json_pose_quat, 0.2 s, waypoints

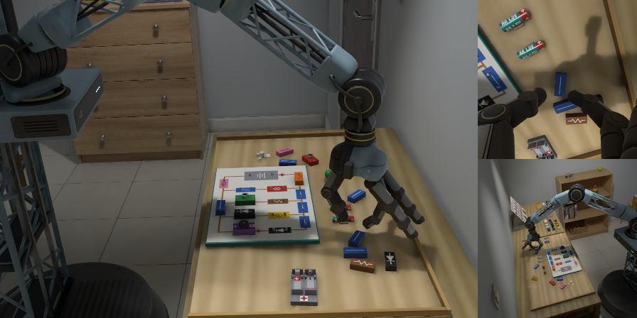R 813 -376 75, -1 1 -100, 85 -52 -1, 32, tips 0 -29 176, 30 123 159, 0 26 178, -30 125 157. Base. Camera 578 -1379 708, -1 90 -43, 100 -2 -6
{"arm": {"position": [0.813, -0.376, 0.075], "rotation": [0.005, -0.873, -0.488, 0.002], "gripper": 0.032, "thumb": [0.000, -0.029, 0.176], "index": [0.030, 0.123, 0.159], "middle": [0.000, 0.026, 0.178], "ring": [-0.030, 0.125, 0.157]}, "base": [0.000, 0.000, 0.000]}

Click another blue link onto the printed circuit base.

{"arm": {"position": [0.817, -0.379, 0.060], "rotation": [-0.001, -0.876, -0.483, 0.000], "gripper": 0.033, "thumb": [0.000, -0.029, 0.177], "index": [0.030, 0.125, 0.157], "middle": [0.000, 0.027, 0.178]}}
